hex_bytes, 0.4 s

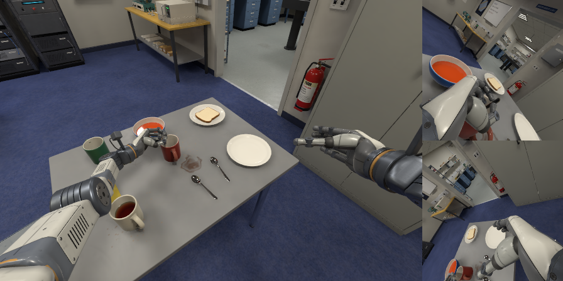R 225 285 313, -71 34 62, 71 30 64, 96, tips 15 -12 123, 21 106 124, 4 106 125, -13 107 122, -28 104 102. L -172 499 548, 94 19 28, 28 0 -96, 0, tips 17 -35 107, 19 -54 108, 7 -44 68, -10 -41 60, -21 -40 54. Camera 626, 0 69 72, 100 0 0

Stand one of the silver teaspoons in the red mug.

800800800800800800000800800800800800800800800800800800800800800800800800800800800800E1980088C8027F274D80080080081A80280381C7FB7FF81B
